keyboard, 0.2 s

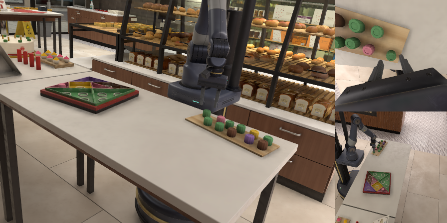R 210 379 1114, -1 100 1, -97 -1 25, 46. Base. Camera 1269, 4 36 93, 99 -11 0

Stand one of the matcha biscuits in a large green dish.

> a1 f12
